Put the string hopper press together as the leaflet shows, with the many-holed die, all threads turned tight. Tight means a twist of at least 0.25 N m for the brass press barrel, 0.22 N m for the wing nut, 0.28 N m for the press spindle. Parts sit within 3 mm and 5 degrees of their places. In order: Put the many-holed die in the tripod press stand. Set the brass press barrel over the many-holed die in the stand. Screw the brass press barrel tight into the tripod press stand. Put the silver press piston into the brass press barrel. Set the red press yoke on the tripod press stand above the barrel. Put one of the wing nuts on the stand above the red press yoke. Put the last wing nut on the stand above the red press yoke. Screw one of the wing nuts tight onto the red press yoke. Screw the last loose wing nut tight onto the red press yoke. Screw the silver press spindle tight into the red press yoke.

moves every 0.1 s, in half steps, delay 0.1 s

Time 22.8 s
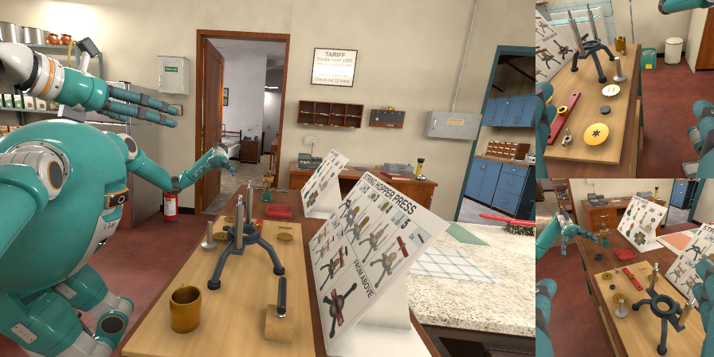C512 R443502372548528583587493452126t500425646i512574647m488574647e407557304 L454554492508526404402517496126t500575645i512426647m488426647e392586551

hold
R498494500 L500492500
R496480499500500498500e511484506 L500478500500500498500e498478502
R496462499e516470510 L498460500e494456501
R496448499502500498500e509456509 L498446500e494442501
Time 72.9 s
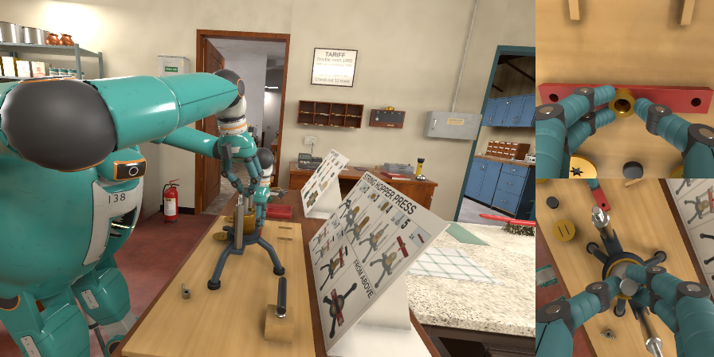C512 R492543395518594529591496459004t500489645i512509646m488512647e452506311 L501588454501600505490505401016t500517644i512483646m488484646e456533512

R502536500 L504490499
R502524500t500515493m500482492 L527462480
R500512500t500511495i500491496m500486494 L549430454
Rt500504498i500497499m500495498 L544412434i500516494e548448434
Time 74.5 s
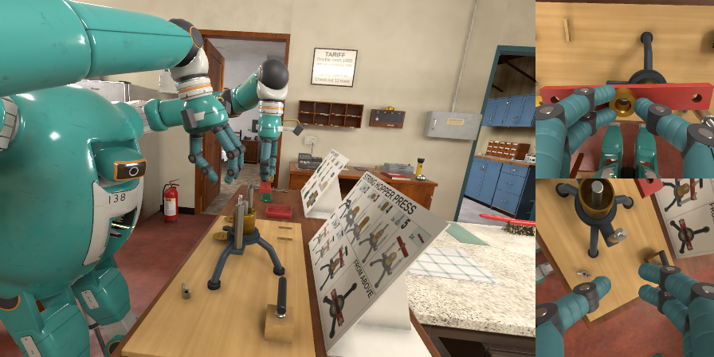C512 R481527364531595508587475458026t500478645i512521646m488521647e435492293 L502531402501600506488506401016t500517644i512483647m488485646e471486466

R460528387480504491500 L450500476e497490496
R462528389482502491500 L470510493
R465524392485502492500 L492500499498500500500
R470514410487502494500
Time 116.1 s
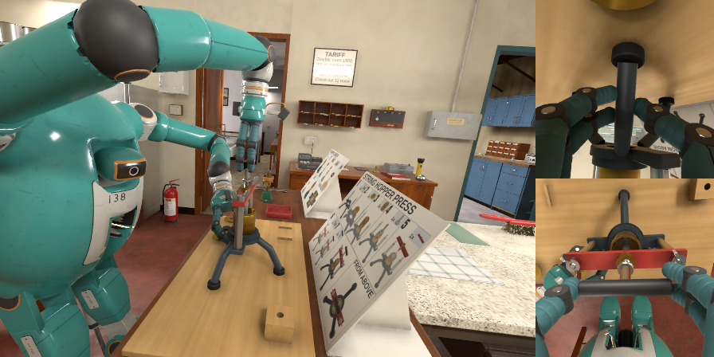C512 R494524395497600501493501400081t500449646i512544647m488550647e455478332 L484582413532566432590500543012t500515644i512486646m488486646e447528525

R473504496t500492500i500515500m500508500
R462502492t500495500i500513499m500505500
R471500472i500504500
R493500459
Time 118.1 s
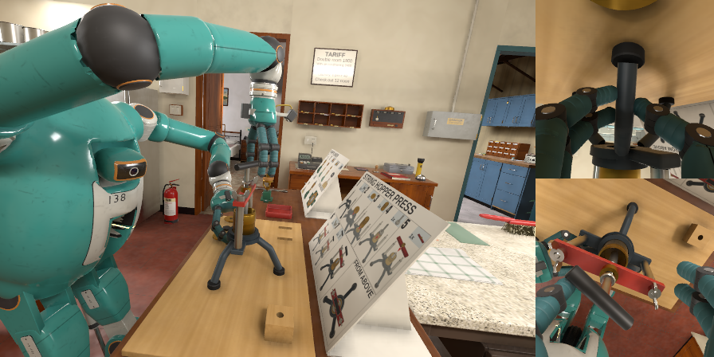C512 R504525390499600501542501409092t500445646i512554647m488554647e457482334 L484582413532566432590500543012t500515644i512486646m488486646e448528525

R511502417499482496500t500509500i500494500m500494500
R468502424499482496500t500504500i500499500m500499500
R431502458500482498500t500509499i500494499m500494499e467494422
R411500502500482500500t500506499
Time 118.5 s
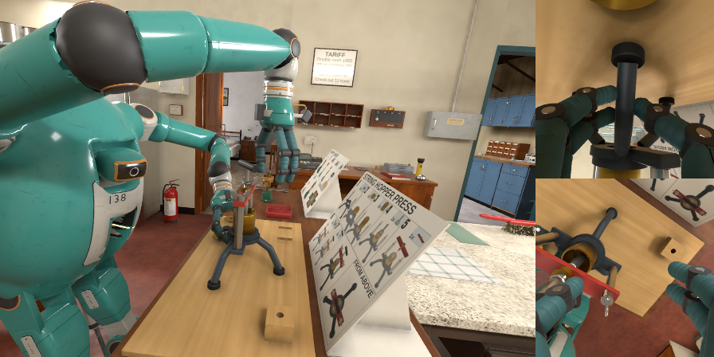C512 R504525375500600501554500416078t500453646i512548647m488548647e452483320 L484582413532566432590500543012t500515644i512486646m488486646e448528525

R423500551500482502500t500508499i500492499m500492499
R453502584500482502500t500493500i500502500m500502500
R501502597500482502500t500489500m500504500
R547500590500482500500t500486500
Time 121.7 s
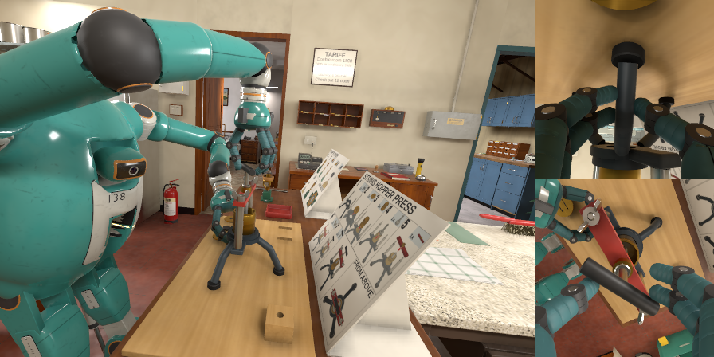C512 R494527396500600500583500444045t500468645i512530645m488530646e456482332 L484582413532566432590500543012t500515644i512486646m488486646e447527525

R502500500500566500500t500493501m500506501
R500500500500548500500t500495501
R500500500500528500500m500502500
hold
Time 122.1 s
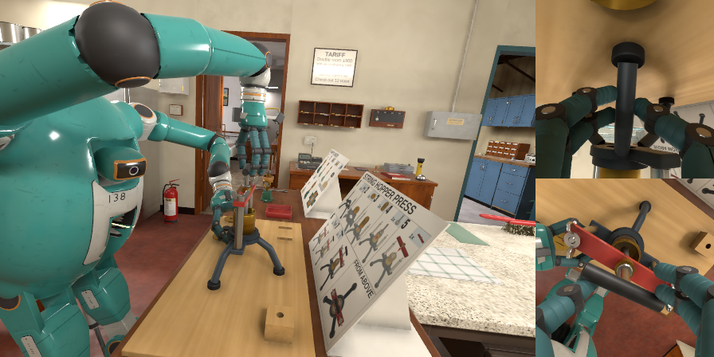C512 R494527396500600500548500412057t500462645i512535646m488537647e456480332 L484582413532566432590500543012t500515644i512486646m488486646e447527525

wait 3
Rt500500501m500499500
R498502498
Rt500501500
hold
Rt500502499m500498500
hold
R498502500500486500500t500498499i500504500m500503500 L498498500t500492497i500506498m500506498
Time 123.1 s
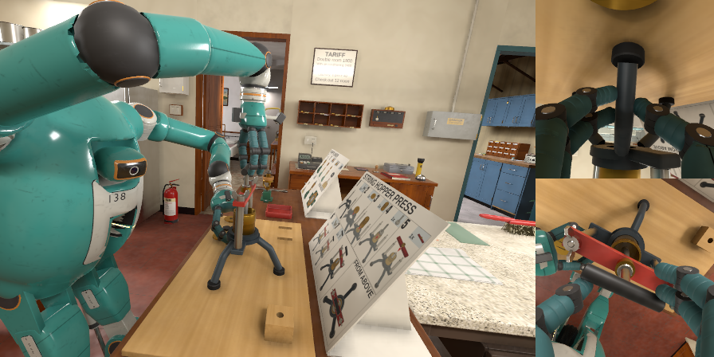C512 R494527396500600500545500410058t500461646i512536646m488537647e455480332 L484582413532566432591500543012t500515644i512486646m488486646e447528525

R496500501500454500500 L498498502t500501500i500501500m500501500
R496486501500448500500t500497500i500504500m500504500 L495492509t500501500i500498500m500498500
R498466502500472500500t500499500m500502500 L491480518t500502500i500497500m500497500
R493456483499492496500 L486470528t500503500i500496500m500496500
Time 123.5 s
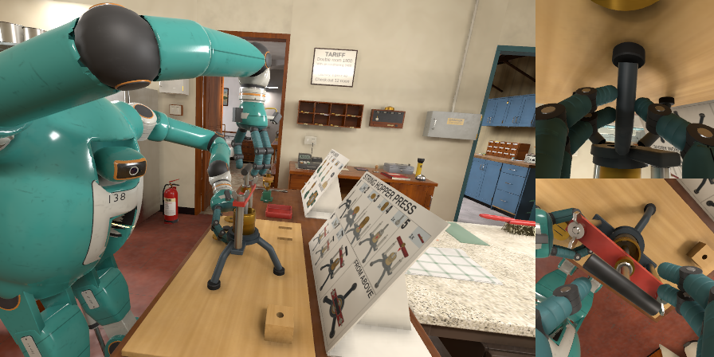C512 R493525395500600501567501426064t500459645i512539646m488540647e455480332 L483581415532566432591500543016t500518645i512485646m488485646e446526527

R479458447497500492500 L483468535t500508500i500491500m500491500
R470474414496502488500 L487452545506498499500t500510500i500489500m500490500e477436532
R464500398496502485500e454492400 L494428562518496499500m500491500
R461522395493500483500e443502394 L498418577530494499500
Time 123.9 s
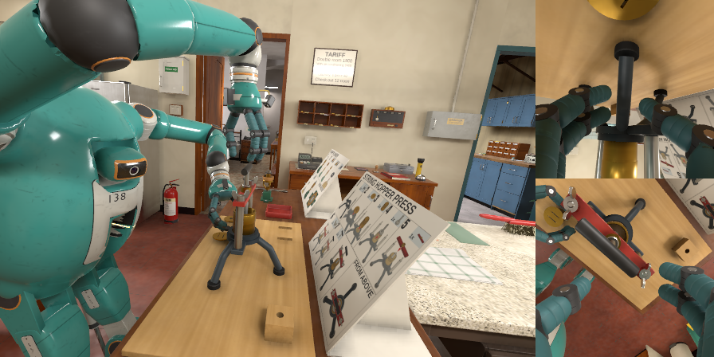C512 R489518382507600498568494427064t500459645i512540646m488540647e448477316 L480571424533568435590498544033t500525645i512476646m488476646e441511534

R461528395493500481500e435508397 L500418587538492498500t500502501
R461532397493500481500e428512402 L500424591542492499500
R462536399493500481500 L500430591544492499500
R464534398493500479500 L502432591546490497500
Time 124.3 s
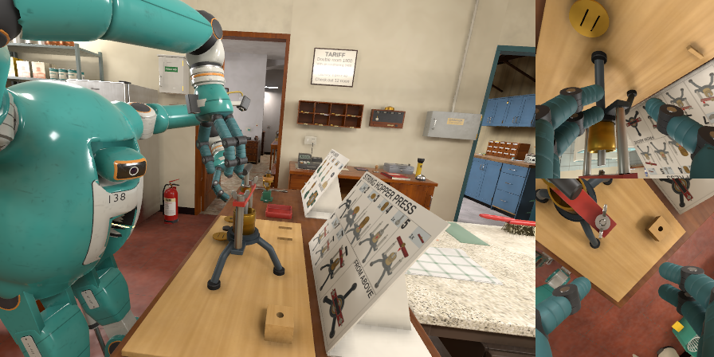C512 R480524359522597493566480427064t500459645i512540646m488540647e432479294 L481554444538583459587483546039t500529646i512473646m488472646e432492538

R464534398495500481500 L503434593546490497500
R462532399495500483500 L501436597544492497500
R462532399494500485500 L502438601540492498500
R466526410494500487500 L502450591534492499500
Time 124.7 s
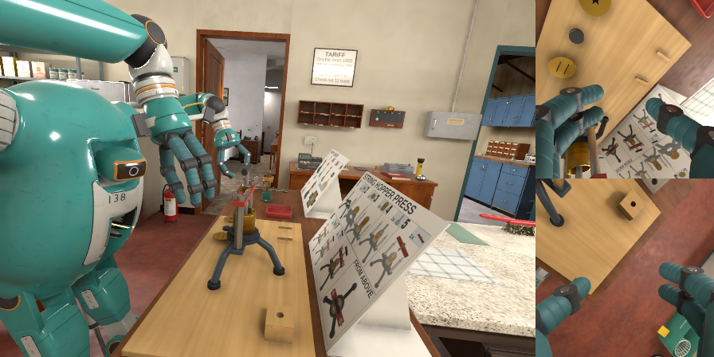C512 R472532336536592489562467429064t500459645i512540646m488540647e407483279 L481540465543590490583466544039t500529646i512472646m488472646e423484540

R475518431496500490500 L501470573524494498500
R487510457 L501488546512496500500
R495504481 L501498522
L503500506502500500500
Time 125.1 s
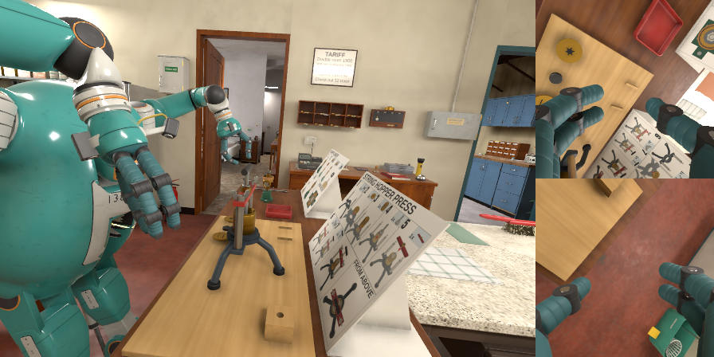C512 R468535324542590487560462430064t500459645i512540646m488540647e393482275 L481534479544590504581459542039t500529646i512472646m488472646e418483542

hold
hold
hold
hold
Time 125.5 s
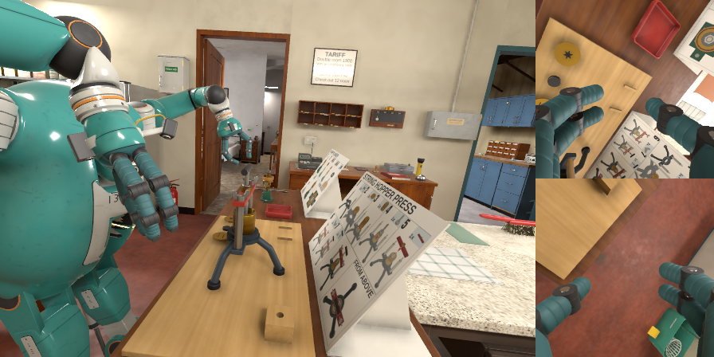C512 R468535323541590487560462429064t500459645i512540646m488540647e393482275 L481534479544590505581458541039t500529646i512472646m488472646e418483542

R500500502
hold
hold
hold
hold
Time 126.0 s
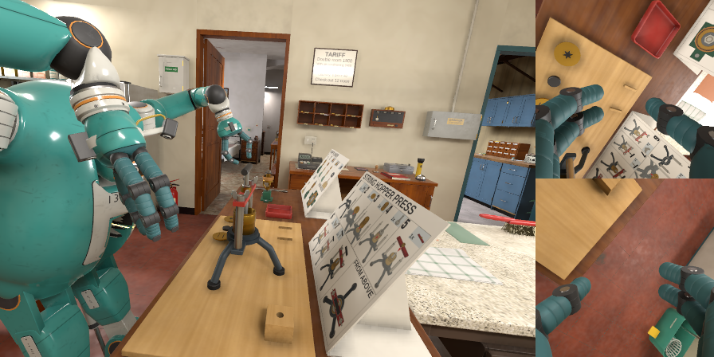C512 R468535323541590487560462429064t500459645i512540646m488540647e393482275 L481534479544590505581458541039t500529646i512472646m488472646e418483542

hold
hold
hold
hold
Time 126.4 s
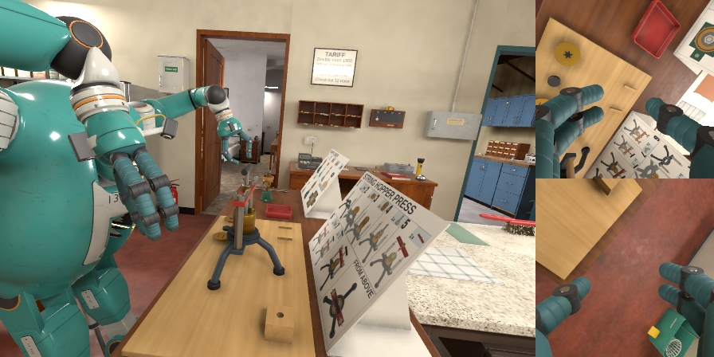C512 R468535323541590487560462429064t500459645i512540646m488540647e393482275 L481534479544590505581458541039t500529646i512472646m488472646e418483542

hold
hold
hold
hold
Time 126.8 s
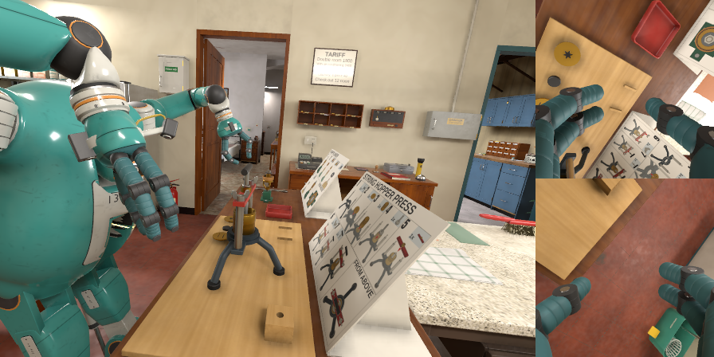C512 R468535323541590487560462429064t500459645i512540646m488540647e393482275 L481534479544590505581458541039t500529646i512472646m488472646e418483542

done
